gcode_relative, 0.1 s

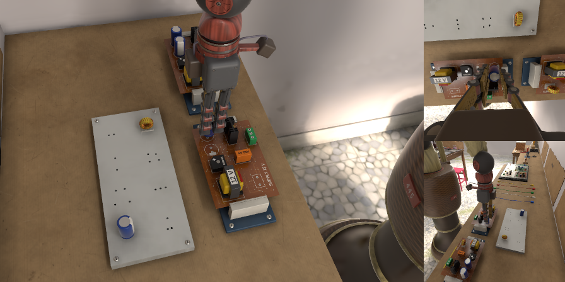R 579 -129 92, 1 -1 -100, 20 -98 1, 23. Camera 638 355 676, -8 -59 -80, -100 5 7

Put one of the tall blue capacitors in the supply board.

G91 G1 X0.4 Y0.0 Z-1.3 A0.0 B0.0 C0.0 S17.5
